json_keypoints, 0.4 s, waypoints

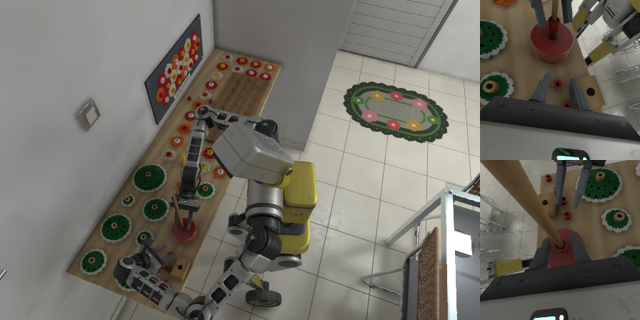R 359 86 90, 9 70 -71, 99 -13 1, 40. L 405 191 60, -45 -54 -71, -77 64 -1, 37. Base. Camera 127 577 1288, 2 -57 -82, -100 -7 3
{"right": {"points": [347.3, 1.4, 174.3, 329.0, 89.4, 89.3, 388.2, 81.7, 89.7]}, "left": {"points": [458.6, 256.2, 145.3, 382.9, 209.0, 60.1, 426.5, 172.6, 60.5]}, "base": [0.0, 0.0, 0.000]}

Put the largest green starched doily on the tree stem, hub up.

{"right": {"points": [345.8, -9.0, 176.0, 327.6, 78.9, 90.9, 386.8, 71.2, 91.2]}, "left": {"points": [458.6, 256.1, 145.2, 382.9, 209.0, 60.0, 426.4, 172.6, 60.4]}}
